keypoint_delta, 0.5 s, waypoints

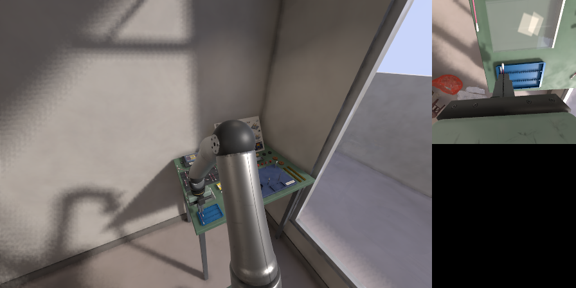R -78 674 450, 5 99 -9, 90 0 43, 1. Base. Camera 719, 0 53 85, 100 0 0

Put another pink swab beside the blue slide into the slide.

R507515482503500503495500498 B500500500
